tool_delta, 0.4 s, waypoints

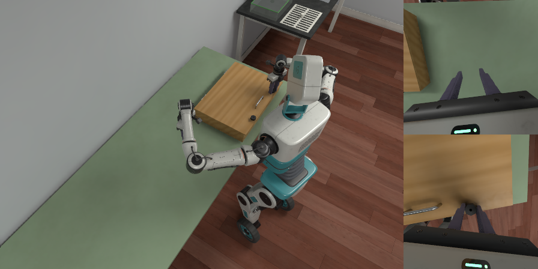R 482 1509 1438, 0 100 0, 80 0 60, 34. L -79 1409 996, 0 100 0, -44 0 -90, 52. Base. Camera 1621, 0 81 58, 100 0 0

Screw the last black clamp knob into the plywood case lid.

R501497502500500548466 L499500500 B500500500
